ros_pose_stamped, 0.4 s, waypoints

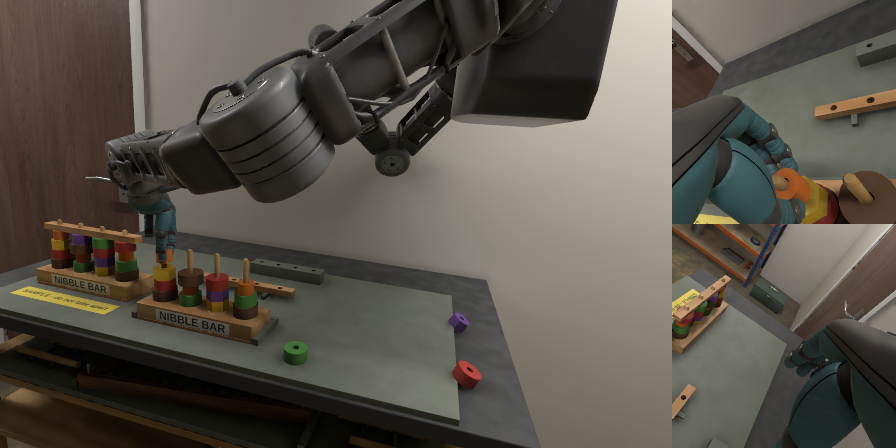R 483 -147 402, 0 0 -100, 100 0 0, 96, tips 15 -12 123, 21 106 124, 4 106 125, -13 107 122. L 596 124 146, 0 0 -100, -50 87 0, 22, tips 15 -27 124, 24 -65 125, 5 -65 125, -10 -43 55. Base. Camera 94 735 400, 24 -94 -23, -96 -26 7
right_pose: {position: {x: 0.4833, y: -0.1474, z: 0.4024}, orientation: {x: -0.707, y: -0.707, z: 0.000, w: 0.000}}
right_gripper: {position: 0.0960}
right_thumb: {thumb_x: 0.0149, thumb_y: -0.0120, thumb_z: 0.1231}
right_index: {index_x: 0.0211, index_y: 0.1056, index_z: 0.1242}
right_middle: {middle_x: 0.0039, middle_y: 0.1063, middle_z: 0.1253}
right_ring: {ring_x: -0.0126, ring_y: 0.1067, ring_z: 0.1216}
left_pose: {position: {x: 0.5961, y: 0.1244, z: 0.1457}, orientation: {x: 0.259, y: -0.966, z: 0.002, w: 0.003}}
left_gripper: {position: 0.0221}
left_thumb: {thumb_x: 0.0154, thumb_y: -0.0274, thumb_z: 0.1241}
left_index: {index_x: 0.0235, index_y: -0.0645, index_z: 0.1254}
left_middle: {middle_x: 0.0055, middle_y: -0.0646, middle_z: 0.1254}
left_ring: {ring_x: -0.0099, ring_y: -0.0430, ring_z: 0.0555}
base: {forward: 0.0000, left: 0.0000, turn_left: 0.000}

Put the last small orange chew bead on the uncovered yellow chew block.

right_pose: {position: {x: 0.4834, y: -0.1474, z: 0.4026}, orientation: {x: -0.707, y: -0.707, z: 0.000, w: 0.000}}
left_pose: {position: {x: 0.5963, y: 0.1244, z: 0.1319}, orientation: {x: 0.256, y: -0.967, z: 0.001, w: 0.002}}
left_gripper: {position: 0.0353}
left_thumb: {thumb_x: 0.0154, thumb_y: -0.0196, thumb_z: 0.1243}
left_index: {index_x: 0.0236, index_y: -0.0726, index_z: 0.1254}
left_middle: {middle_x: 0.0055, middle_y: -0.0727, middle_z: 0.1255}
left_ring: {ring_x: -0.0099, ring_y: -0.0421, ring_z: 0.0574}
base: {forward: 0.0002, left: 0.0000, turn_left: 0.000}
